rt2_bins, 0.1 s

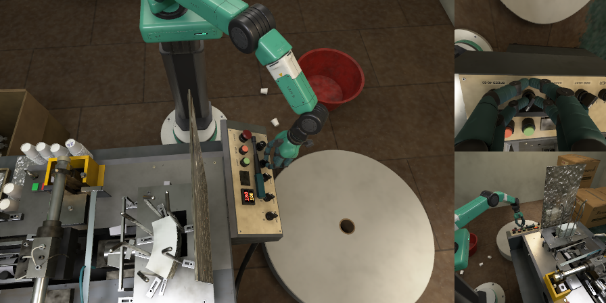R 594 321 868, 11 -36 -93, 99 12 8, 0, tips 18 -8 146, 18 5 146, -18 12 148, -18 -10 146. Camera 983 120 1832, -42 4 -91, 9 100 1

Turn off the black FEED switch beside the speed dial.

0 127 128 128 126 134 140 255 128 128 128 128 128 128 128 128 128 128 128 128
